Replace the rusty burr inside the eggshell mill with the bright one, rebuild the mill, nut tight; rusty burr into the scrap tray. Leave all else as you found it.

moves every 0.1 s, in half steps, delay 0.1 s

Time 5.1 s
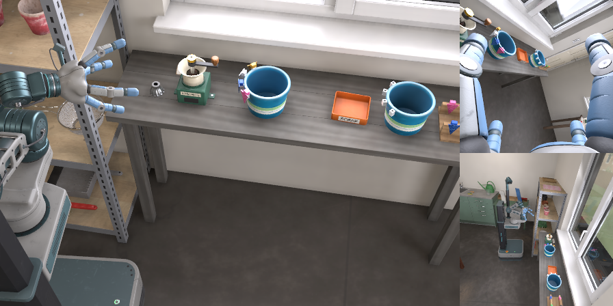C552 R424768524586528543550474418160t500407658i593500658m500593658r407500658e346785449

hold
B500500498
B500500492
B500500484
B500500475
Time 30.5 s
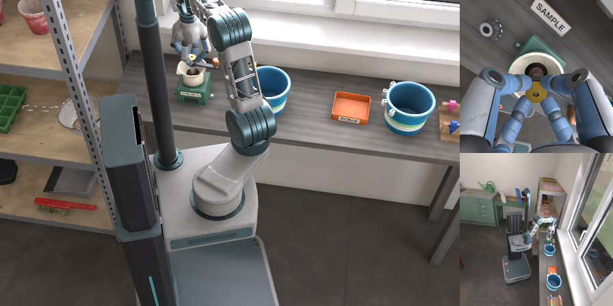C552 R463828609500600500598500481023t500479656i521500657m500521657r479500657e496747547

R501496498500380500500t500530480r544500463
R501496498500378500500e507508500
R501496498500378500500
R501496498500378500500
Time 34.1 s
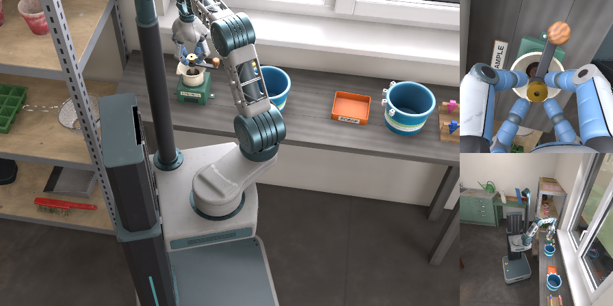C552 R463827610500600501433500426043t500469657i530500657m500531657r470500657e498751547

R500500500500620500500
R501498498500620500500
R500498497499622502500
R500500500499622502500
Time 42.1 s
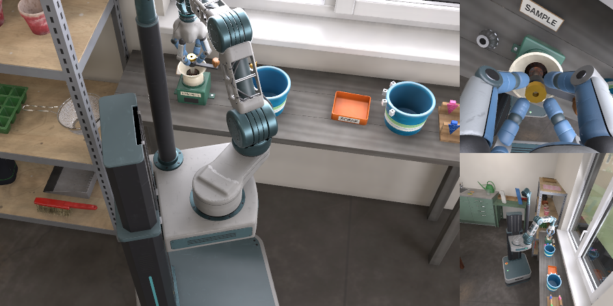C552 R463827609500600500583500444031t500476658i525500658m500526657r475500657e496747547

R503500500500512500500t500500499i500500499m500501500r502500500
R501500498500450500500t500514493i480500489m500482490r518500490
R500500500500404500500t500526485i464500476m500466478r534500477
R501498498500384500500t500534477i452500461m500454463r546500462
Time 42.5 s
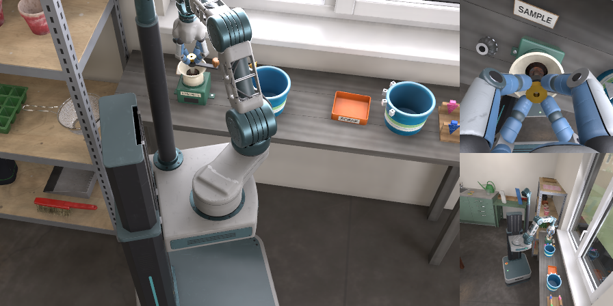C552 R463827609500600500586500450024t500479657i522500657m500522657r479500657e496747546

R501498498500380500500i453500461
R503498500500378500500
R503496500500378500500
R503496500500378500500
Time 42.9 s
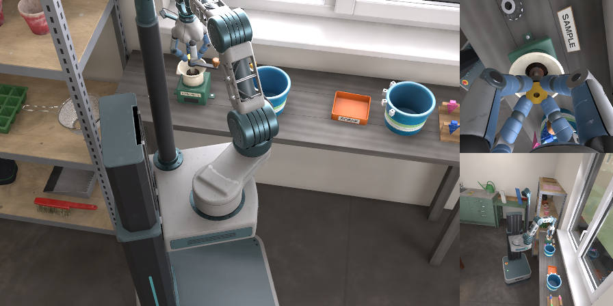C552 R463827609500600500594500535022t500480656i521500657m500521656r480500657e496748547

R502496501500380500500
R502496501500380500500
R502496501500378500500
R502496501500378500500
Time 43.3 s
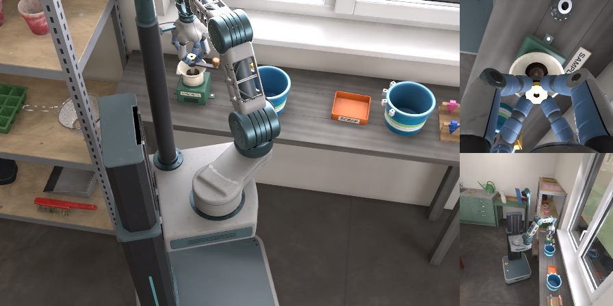C552 R463827609500600500531500595022t500480656i521500657m500521656r480500657e497748547

R502496501500380500500
R502496501500380500500e504510501
R500496500500380500500
R500496500500378500500
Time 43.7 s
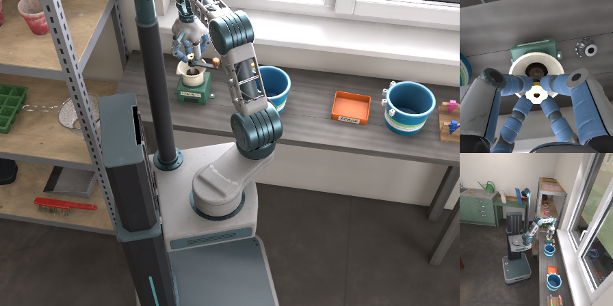C552 R463827609500600500446500584022t500480656i521500657m500521656r480500657e497750547

R500496500500378500500
R500496500500380500500
R500496500500380500500
R500496500501378498500
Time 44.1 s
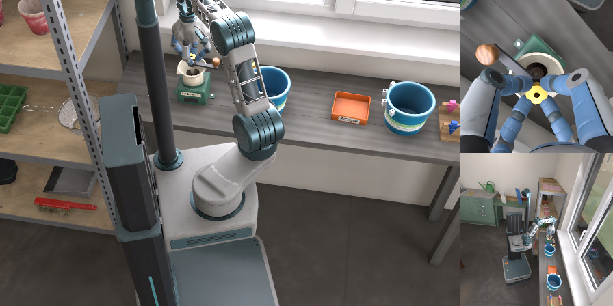C552 R463827609500600500401500511022t500480656i521500657m500521656r480500657e498750547

R500496500503378500500
R500494500502380501500
R500494500500380500500
R500492500501378498500
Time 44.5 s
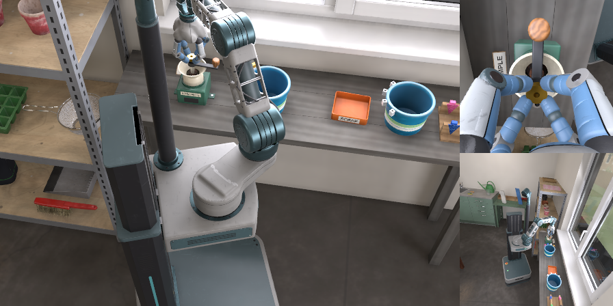C552 R463827609499600500429499430022t500480656i520500657m500521656r480500657e498751547

R501492498503378500500t500531479m500455463r545500462
R501496498500378500500
R500500500500388500500
R500500500500430500500
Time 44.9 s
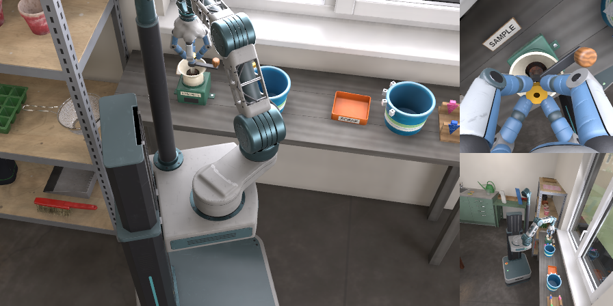C552 R463826610500600500510500401022t500480656i521500657m500521656r480500657e498751547

R500498497500474500500
hold
R500500500t500529482i456500464m501457466r543500466
R500498500t500524486i461500472m501463474r537500474
R500484500500502500500t500522488i464500476m501466477r534500477
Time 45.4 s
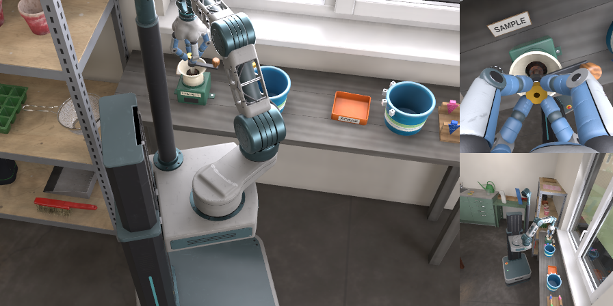C552 R463826609500600500531500405022t500480656i521500657m500521656r480500657e498751547

R496470499500508500500m501466477
R482466501500522500500m501466477
R462474504500538500500
R448494507500550500500t500524486i462500473m501464474r536500474
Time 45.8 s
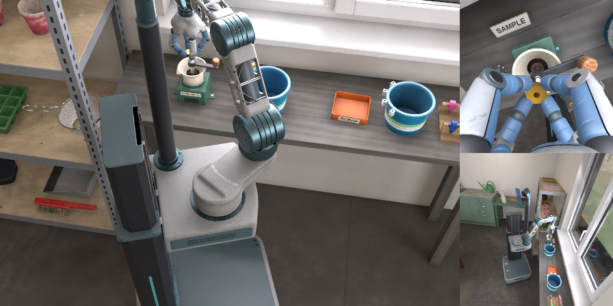C552 R462821609500600500523500403022t500480656i521500657m500521656r479500657e497751547

R444516506500558500500t500527484i458500468m501460470r540500470
R444530506500566500500t500530481i455500463m501456465r543500465e465518521
R445536507500570500500t500531480i453500461m501455463r545500462e465520521
R446536505500574500500m501455463e465522521
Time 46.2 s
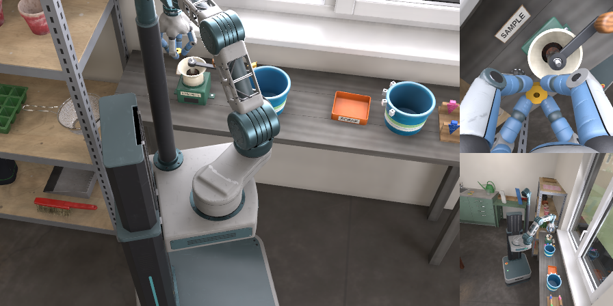C552 R450823611500600500482500402022t500480656i521500657m500521656r480500657e490753551

R446536505500578500500m501455463e463520520
R446534505500582500500
R446536505500584500500
R447536508502584501500
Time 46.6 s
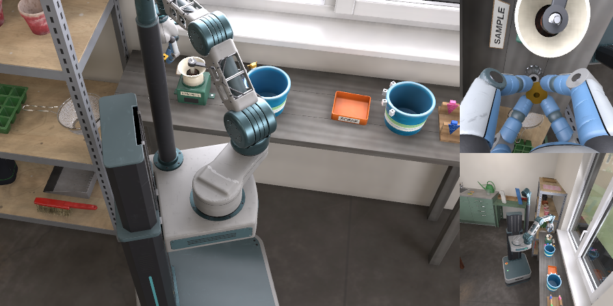C552 R439831612500600500431500427022t500480656i520500657m500521656r480500657e482757555

R447534508502584501500
R445534507500586500500
R446536505500584500500
R448538507502580501500
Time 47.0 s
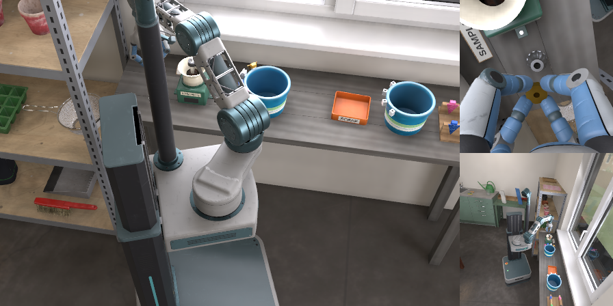C552 R427838614500600500402500481022t500480656i520500657m500521656r480500657e473761559

R449538505502578501500
R452542505500574500500
R456546505500570500500
R465552504502564501500
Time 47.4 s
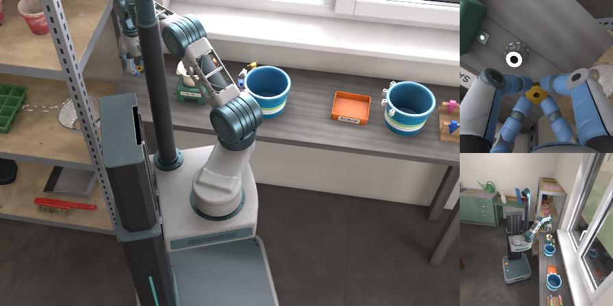C552 R416847615500600500407500538022t500480656i520500657m500521656r480500657e464766563

R473556503502558501500
R482558501500548503500
R489558502500538503500
R497550500500522500500
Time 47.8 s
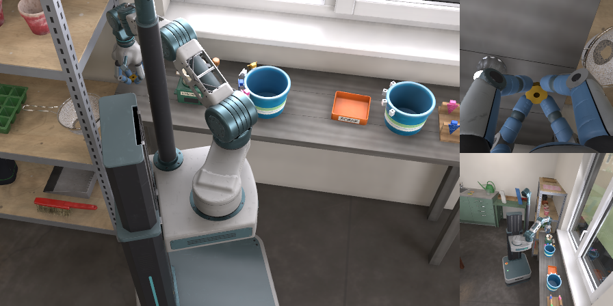C552 R410859616500600500432500573022t500480656i520500657m500521656r480500657e458772566

R500536500
R501520498i453499460m501455462r545499462
R501510498t500526485i458499468m501460470r540499469
Rt500521489i464499475m501466477r534499476
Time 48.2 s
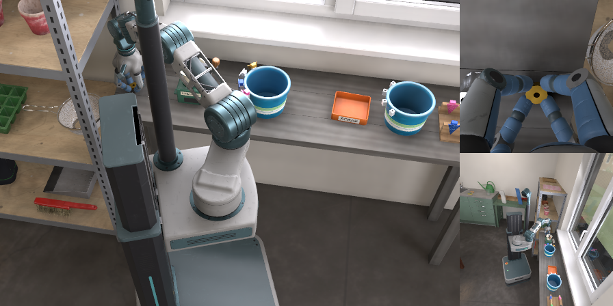C552 R410867616500600500439500579022t500480656i520500657m500521656r480500657e456776567

Ri464499475m502466477r534499476
Ri464499475m502466477r534499476
Rt500522488i464499475m502466477r534499476
Ri464499475m502466477r534499476
Ri464499475m502466477r534499476
R500500500i464499475m502466477r534499476
R500502500i464499475m502466477r534499476
Ri464499475m502466477r534499476
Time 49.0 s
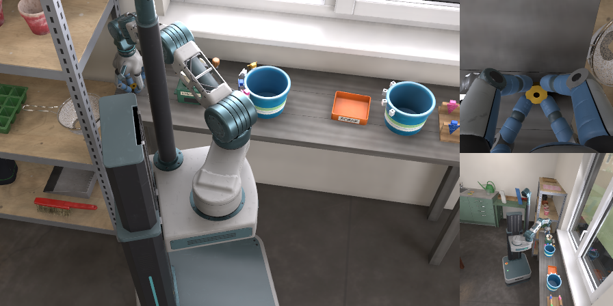C552 R410868616500600500439500579022t500480657i521500657m500521656r479500657e456776567

Ri464499475m502466477r535499476
Ri464499475m502466477r535499476
Ri464499475m502466477r535499476
R500502500500502500500t500511495i480499489m501481490r519499490
R500500500500506500500t500501500i499500500m500501500r499500500
R500500500500506500500t500498500i502500500m500502500r498500500
R500498500t500496500i504500500m500504500r497500500
